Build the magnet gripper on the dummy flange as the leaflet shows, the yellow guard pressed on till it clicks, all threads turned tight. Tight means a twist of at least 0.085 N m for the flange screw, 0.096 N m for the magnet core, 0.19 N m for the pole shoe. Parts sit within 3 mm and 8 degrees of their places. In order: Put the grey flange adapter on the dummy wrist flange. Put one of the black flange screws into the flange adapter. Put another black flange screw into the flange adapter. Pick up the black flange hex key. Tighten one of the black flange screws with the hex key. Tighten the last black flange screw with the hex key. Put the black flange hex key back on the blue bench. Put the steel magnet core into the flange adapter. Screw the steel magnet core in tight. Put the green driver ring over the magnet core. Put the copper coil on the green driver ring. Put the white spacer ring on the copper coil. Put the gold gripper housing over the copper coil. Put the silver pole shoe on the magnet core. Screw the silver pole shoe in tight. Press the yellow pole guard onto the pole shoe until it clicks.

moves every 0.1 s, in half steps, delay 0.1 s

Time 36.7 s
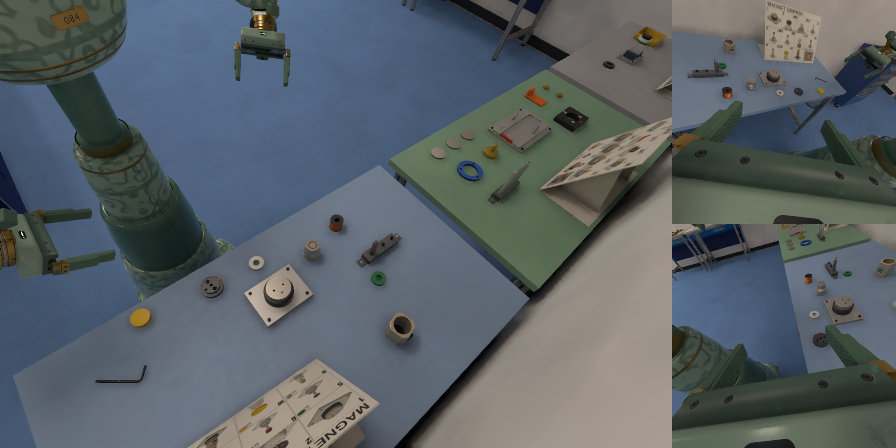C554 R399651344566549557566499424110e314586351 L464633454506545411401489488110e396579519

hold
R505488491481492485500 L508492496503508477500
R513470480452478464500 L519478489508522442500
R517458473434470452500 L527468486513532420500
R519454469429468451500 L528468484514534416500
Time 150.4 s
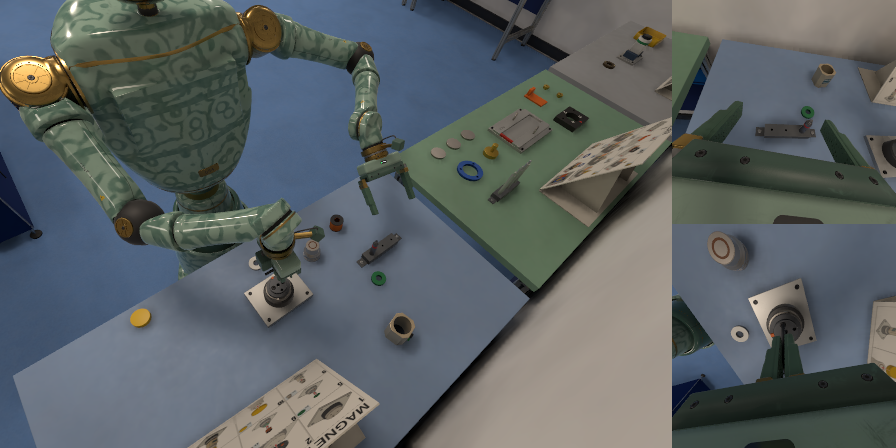C554 R484685343499600501546501411004e415649350 L555674393542558430414500449110e529639503

R498498506500600500500
R500498506500602500500e498494495
R500498506500604500500
R502498507498602499500
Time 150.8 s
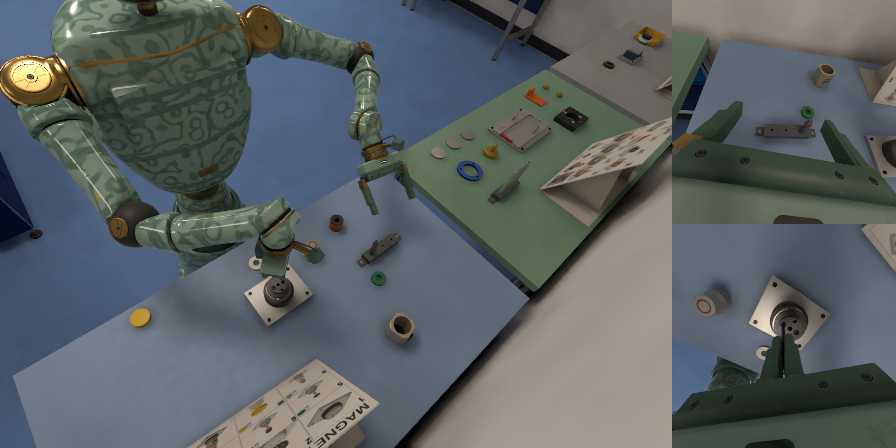C554 R484685344499600501471501404004e415647348 L555674393542558430414500449110e529639503

R502498505500602500500
R503498503500604500500
R505498504500604500500
R506498502500602500500e504492500
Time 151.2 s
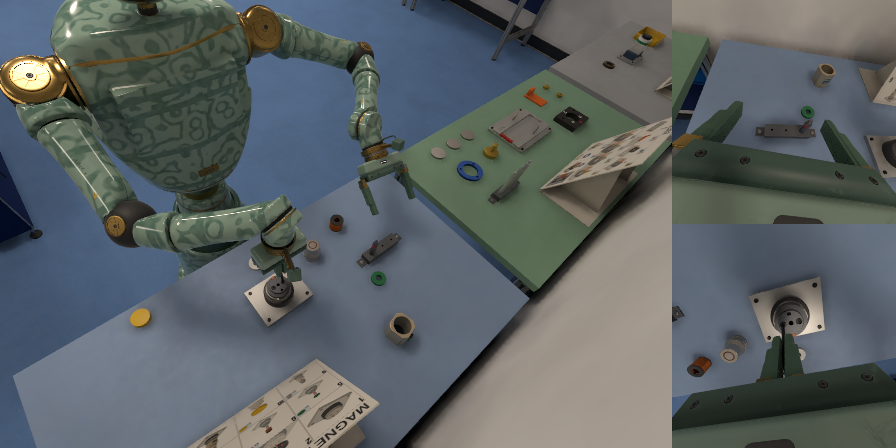C554 R485685345500600501412500453004e415644346 L555674393542558430414500449110e529639503

R506498500500602500500
R504498500500604500500
R504498500498602499500
R505498498500602500500
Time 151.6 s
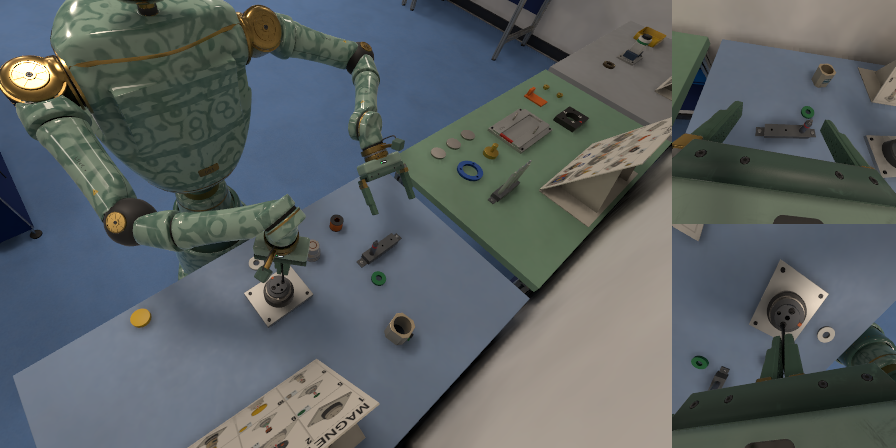C554 R486685345500600501404499529004e415642346 L555674393542558430414500449110e529639503

R503498497500602500500
R503498497500578500500
R501498498500538500500
hold
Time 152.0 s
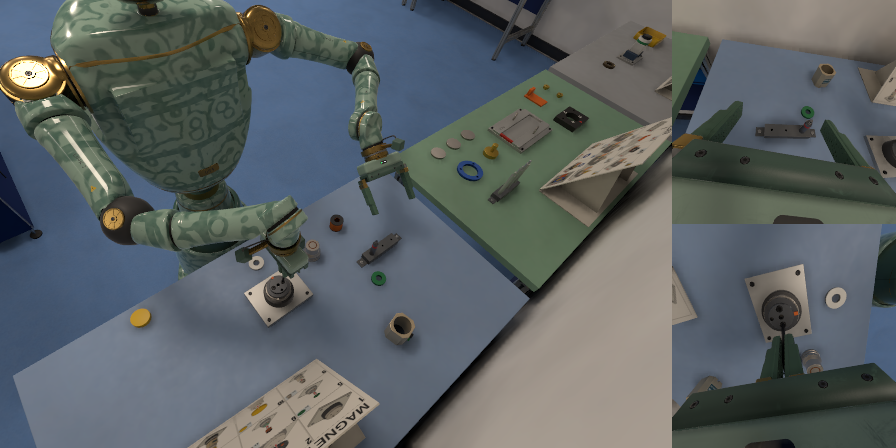C554 R487685345500600501441499581004e416639345 L555674393542558430414500449110e529639503

hold
hold
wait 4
R499498502498500499526
hold
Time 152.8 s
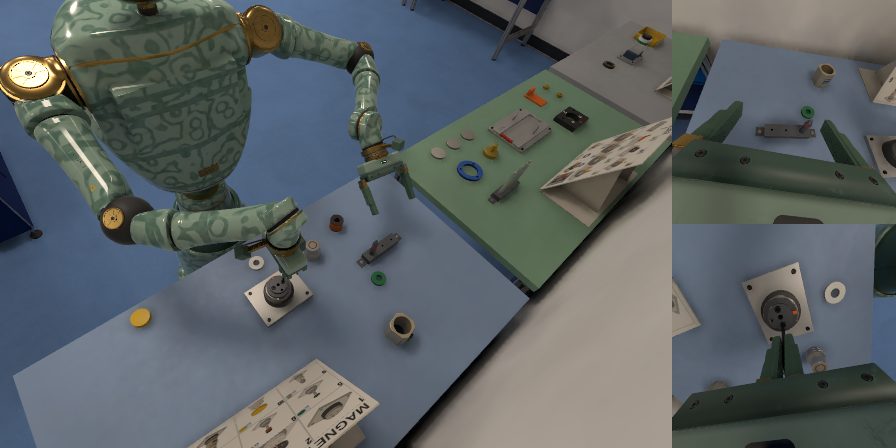C554 R487684345500600501442499581013e416639345 L555674393542558430414500449110e529639503

hold
R498498499
R498498499500476500530
R500498500500434500500
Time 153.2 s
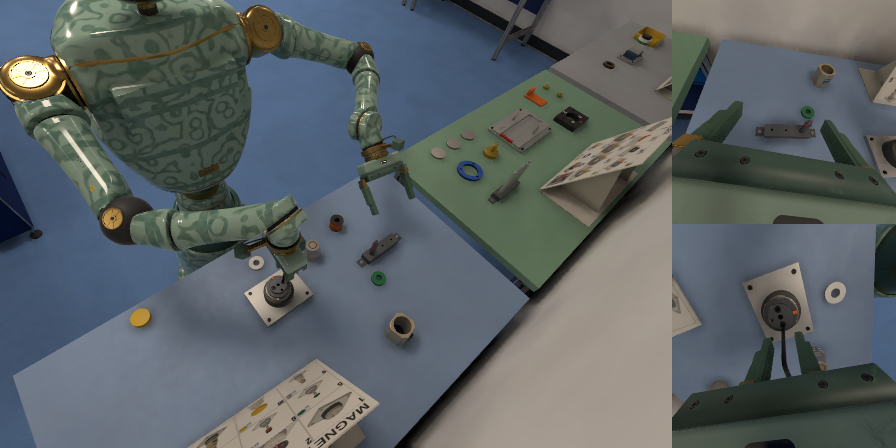C554 R487684344500600500436500577060e416639345 L555674393542558430414500449110e529639503

R499500502500406500524
R499500502500398500500e502516511
R499500502500398500500
R500498500500398500500
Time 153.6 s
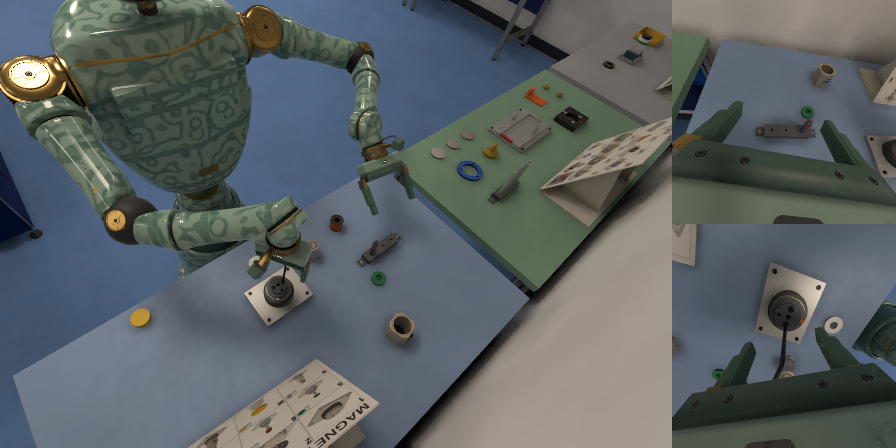C554 R487684345500600501401500513084e416642347 L555674393542558430414500449110e529639503

R498500499498398499500
R497500501498398499500
R499498502500398500500
R500498500500398500500
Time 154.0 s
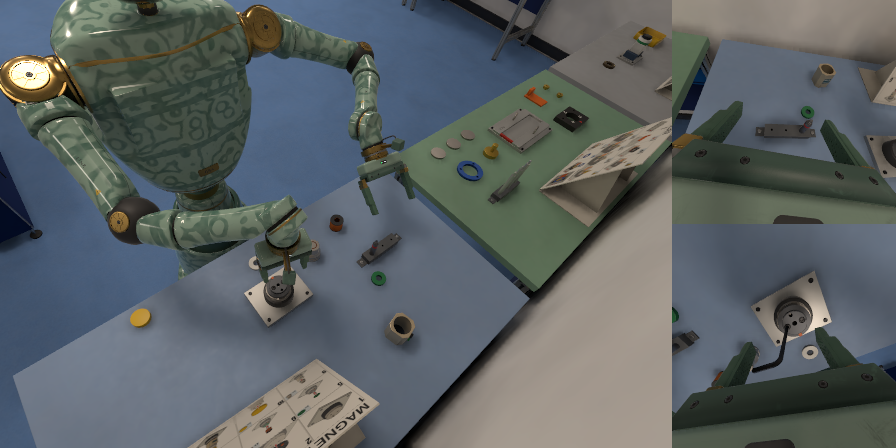C554 R487684345500600501421500439084e417644348 L555674393542558430414500449110e529639503

R500500500500398500500
R500500500498396499500e502514511
R500498500498398499500
R497498501500398500500
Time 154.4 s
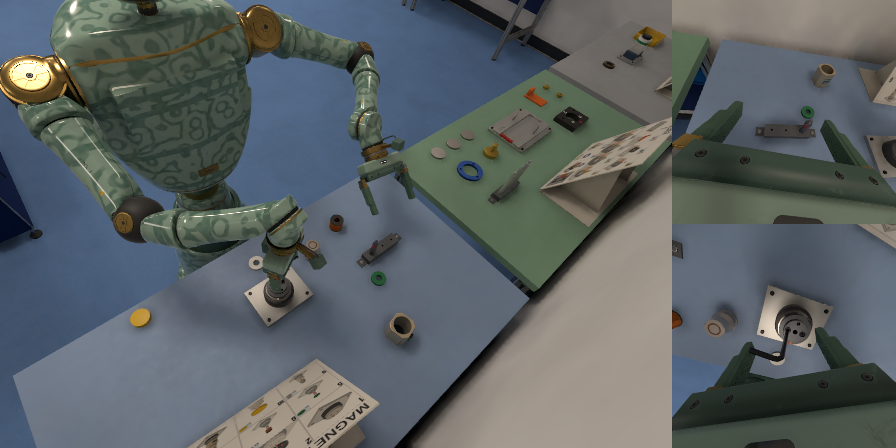C554 R487684345500600500487500401084e417646350 L555674393542558430414500449110e529639503

R499500502500398500460
R500500500500398500460
R500498500500422500460
R498498499500462500486
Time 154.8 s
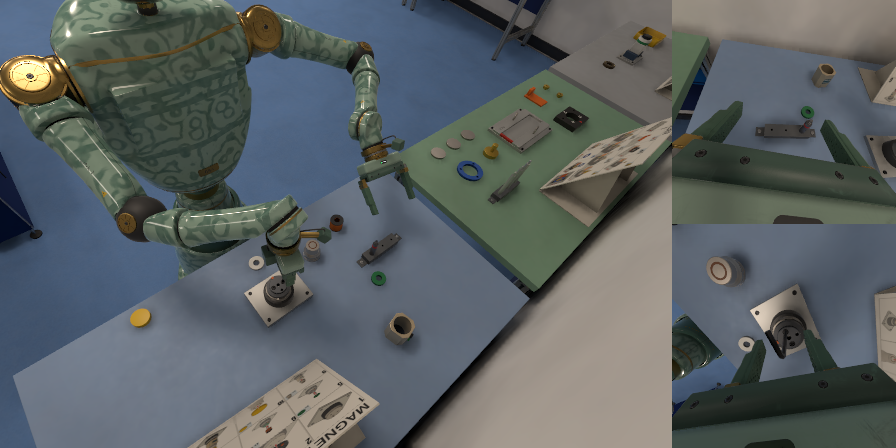C554 R487684345500600501555501416044e418647351 L555674393542558430414500449110e529639503

hold
hold
R499500502
hold
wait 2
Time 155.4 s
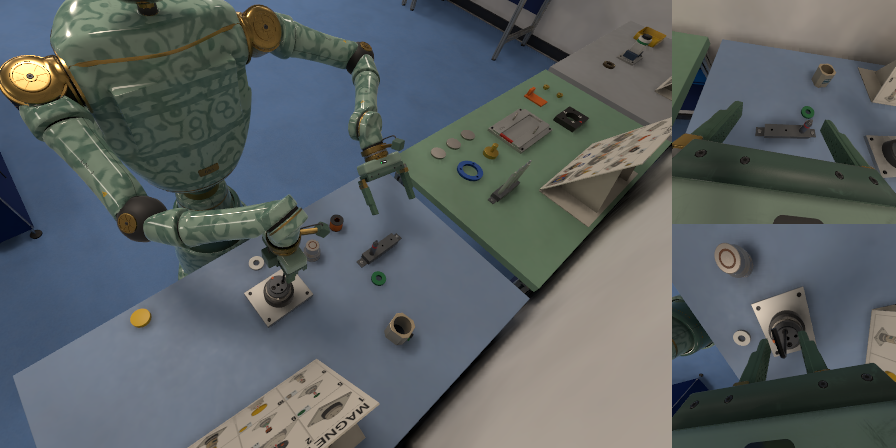C554 R487684345500600501558501419040e418647351 L555674393542558430414500449110e529639503

R500500500500500500460
hold
R498498499
hold
hold
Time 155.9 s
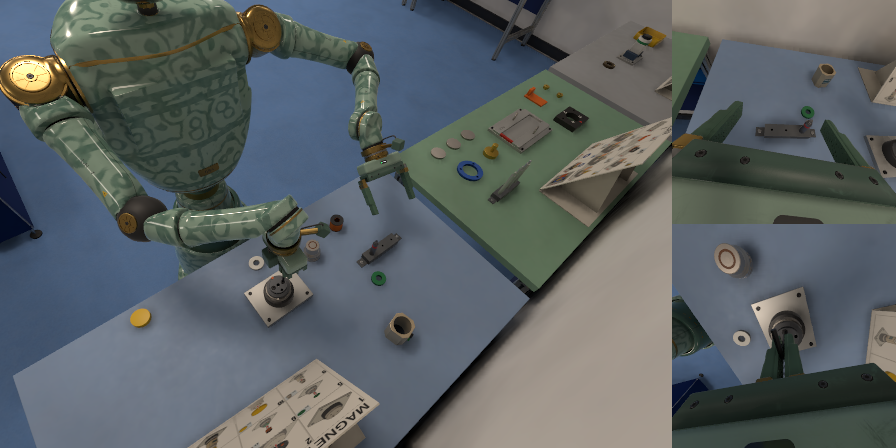C554 R487684345500600501558501419004e418647351 L555674393542558430414500449110e529639503

hold
R498498499500524500500
R501498496500568500500
R500498496500596500500e503494497
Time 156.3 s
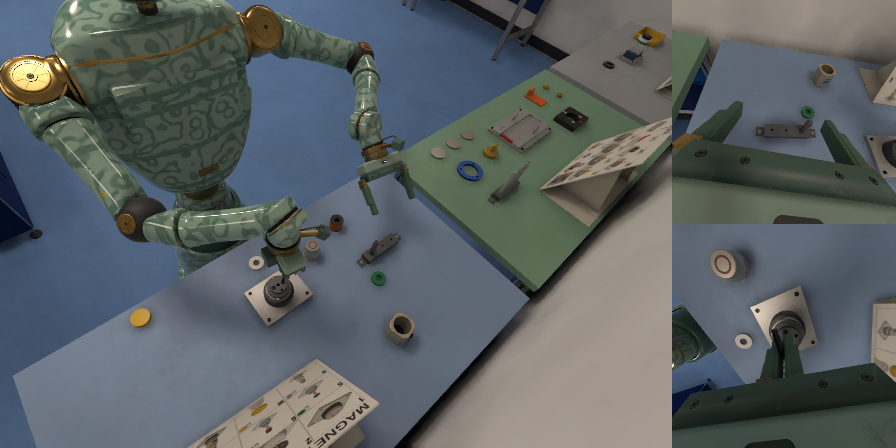C554 R487684344500600501537501407004e418646351 L555674393542558430414500449110e529639503

R500498496500604500500
R498498495499606502500
R498498495499606502500
R496498494500606500500
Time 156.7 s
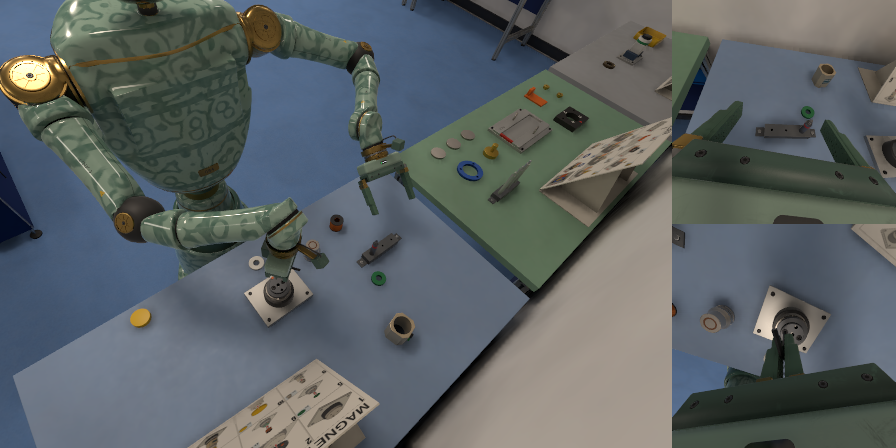C554 R487684343500600501459501409004e417645350 L555674393542558430414500449110e529639503

R495498496500606500500
R493500495500606500500
R493500497500606500500
R492498499500608500500
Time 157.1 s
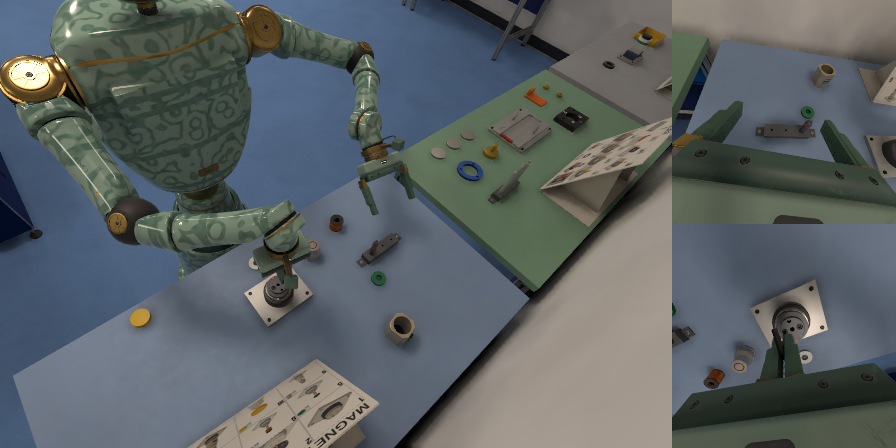C554 R486684342501600501406501467004e415643347 L555674393542558430414500449110e528639503

R494500500501606503500e496496494
R493500502501606503500
R492500504500606500500
R494500504500606500500
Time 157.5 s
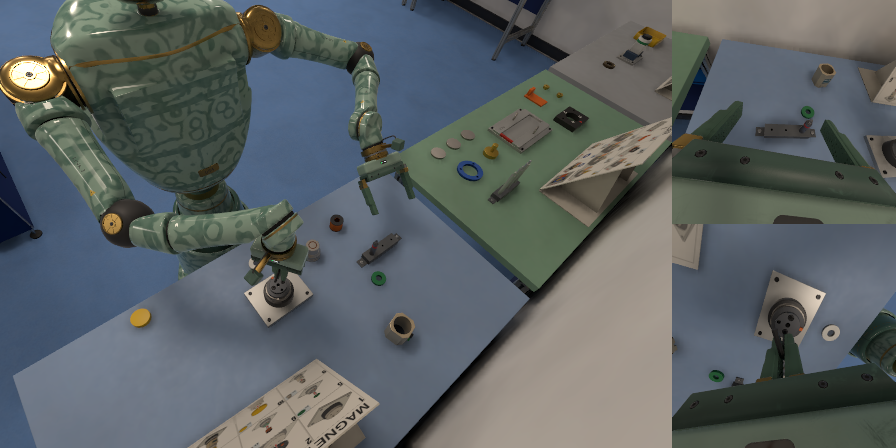C554 R485684342500600500411500546004e414642345 L555674393542558430414500449110e529639503

R494498504502606501500
R496498505502582501500
R497498501500540500500
R499498502500510500500
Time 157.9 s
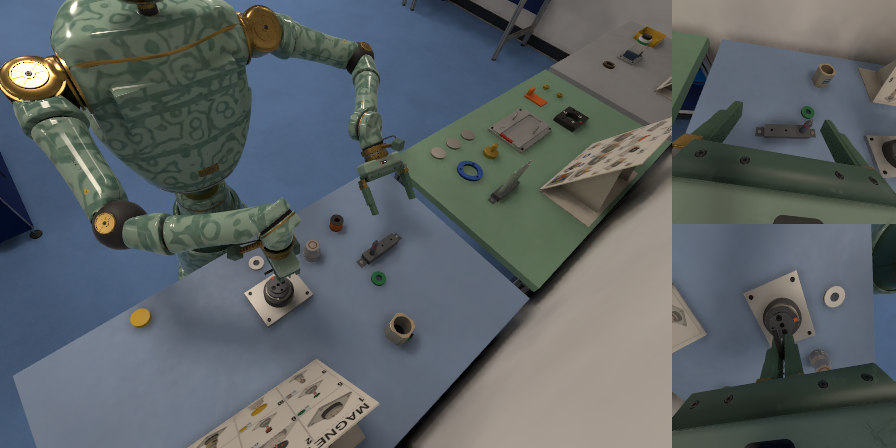C554 R484684343500600501451499587004e413640343 L555674393542558430414500449110e529639503

hold
hold
R498498499500500500526
hold
hold
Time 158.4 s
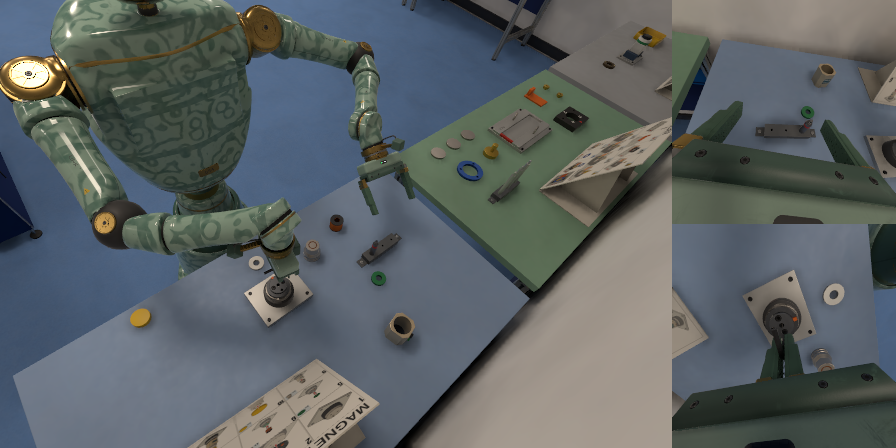C554 R484684343500600500451499587019e413640343 L555674393542558430414500449110e529639503

R499500502
R499500502500476500530
R499500502500434500500
R500498500500406500524e502516511
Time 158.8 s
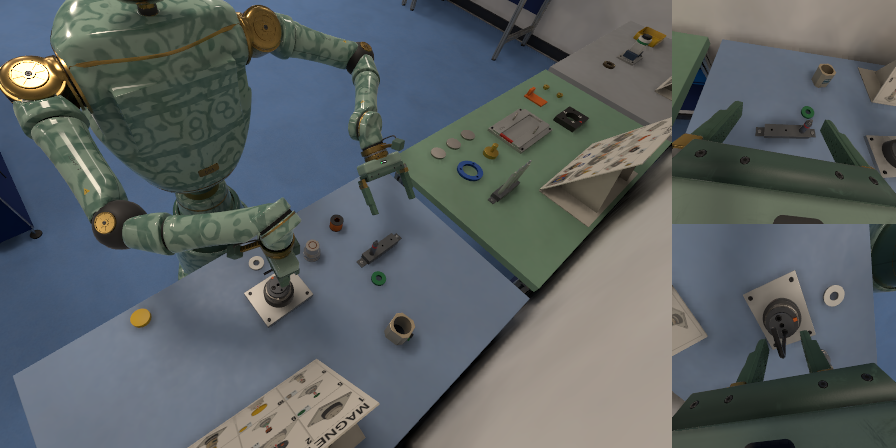C554 R484684343500600501439499579060e413641343 L555674393542558430414500449110e529639503

R500498500500398500500
R500500500500398500500
R499500502500398500500
R500500500498398499500
